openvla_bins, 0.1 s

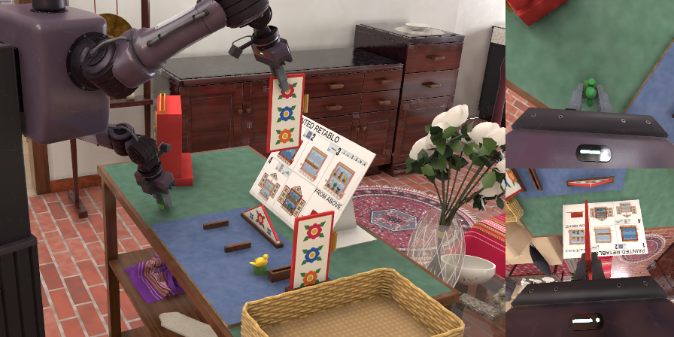R 78 -213 1606, 34 78 53, -48 -34 81, 7. L -265 100 1870, 19 72 67, 84 23 -48, 23. Base. Camera 825, 4 -93 -37

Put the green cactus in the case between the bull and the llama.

128 128 128 128 128 128 0 128 129 128 128 128 128 0 128 128 128
